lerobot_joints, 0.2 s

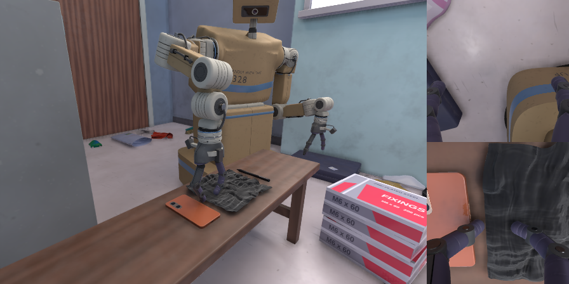R joints 109 45 -106 58 -71 7 3, 525 -460 338, 0 0 -100, -21 98 0, 32, tips 0 -25 146, 0 24 147. L joints 16 -1 1 119 -2 -114 91, 341 280 272, -6 0 -100, 0 -100 0, 126, tips 0 75 146, 0 -74 147. Torso joints 24. Camera 980 -738 646, -81 51 -29, 53 85 1
{"right_j1.pos": 109.5, "right_j2.pos": 44.8, "right_j3.pos": -106.3, "right_j4.pos": 58.5, "right_j5.pos": -71.4, "right_j6.pos": 7.3, "right_j7.pos": 3.1, "right_grip.pos": 26, "right_thumb_x.pos": 0.0, "right_thumb_y.pos": -24.9, "right_thumb_z.pos": 146.4, "right_index_x.pos": 0.0, "right_index_y.pos": 24.1, "right_index_z.pos": 146.5, "left_j1.pos": 16.0, "left_j2.pos": -1.0, "left_j3.pos": 1.1, "left_j4.pos": 119.2, "left_j5.pos": -1.9, "left_j6.pos": -114.4, "left_j7.pos": 90.5, "left_grip.pos": 100, "left_thumb_x.pos": 0.0, "left_thumb_y.pos": 74.6, "left_thumb_z.pos": 146.0, "left_index_x.pos": 0.0, "left_index_y.pos": -74.1, "left_index_z.pos": 146.5, "t1.pos": 23.6}

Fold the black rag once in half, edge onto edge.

{"right_j1.pos": 108.5, "right_j2.pos": 44.4, "right_j3.pos": -106.4, "right_j4.pos": 57.8, "right_j5.pos": -70.5, "right_j6.pos": 7.3, "right_j7.pos": 3.0, "right_grip.pos": 26, "right_thumb_x.pos": 0.0, "right_thumb_y.pos": -24.8, "right_thumb_z.pos": 146.4, "right_index_x.pos": 0.0, "right_index_y.pos": 24.4, "right_index_z.pos": 147.0, "left_j1.pos": 16.0, "left_j2.pos": -1.0, "left_j3.pos": 1.1, "left_j4.pos": 119.2, "left_j5.pos": -2.0, "left_j6.pos": -114.4, "left_j7.pos": 90.6, "left_grip.pos": 100, "left_thumb_x.pos": 0.0, "left_thumb_y.pos": 74.6, "left_thumb_z.pos": 146.0, "left_index_x.pos": 0.0, "left_index_y.pos": -74.1, "left_index_z.pos": 146.5, "t1.pos": 23.5}
